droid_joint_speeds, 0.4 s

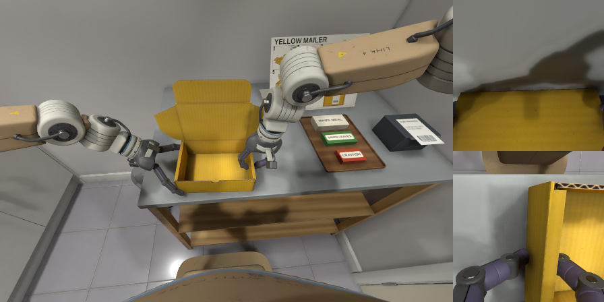R joints 107 16 -115 100 -57 11 88, 393 -108 844, 1 17 -99, 6 98 17, 3, tips 0 -5 143, 0 14 145. L joints 91 40 -112 97 -29 22 -29, 406 103 837, -3 -70 -71, 100 -5 0, 126, tips 0 79 143, 0 -79 142. Torso joints 440. Base. Head -5 52. Camera 103 -7 1302, 62 -5 -79, -8 -100 0

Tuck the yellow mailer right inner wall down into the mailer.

[0.07, -0.72, -0.14, -0.55, -0.46, 0.31, 0.07, 1.00, 0.000, 0.000, 0.000, 0.000, 0.000, 0.000, 0.00, 0.00, 0.00, 0.00, 0.00, 0.00, 0.00, 0.00, 0.000, 0.000, 0.000, 0.000, 0.000, 0.000, 0.000, 0.000, 0.000, 0.000, 0.00, 0.00]
